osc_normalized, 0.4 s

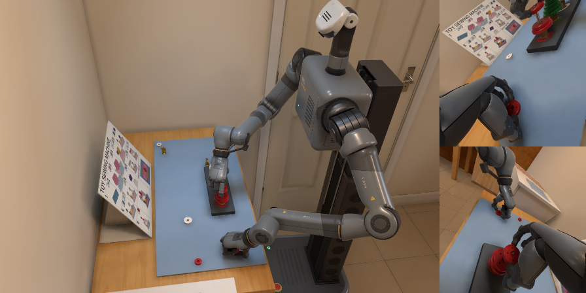R 434 68 103, 0 -1 -100, 32 95 -1, 21, tips 17 20 107, 26 72 109, 6 44 66, -13 41 58. L 402 297 8, 0 0 -100, -90 44 0, 17, tips 17 -23 108, 26 -70 109, 6 -44 75, -13 -40 67. Base. Camera 541 1135 1181, -7 -78 -63, -100 8 2

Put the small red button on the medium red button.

[0.003, 0.000, -0.151, 0.000, 0.000, 0.000, 0.86, 0.000, 0.000, 0.000, 0.000, 0.000, 0.000, 0.000, 0.000, 0.000, 0.000, 0.000, 0.000, 0.000, 0.002, -0.003, 0.000, 0.000, 0.000, 0.70, 0.005, 0.001, -0.005, 0.005, 0.005, -0.011, 0.000, 0.000, -0.019, 0.001, 0.002, -0.014, 0.000, 0.000, 0.000]
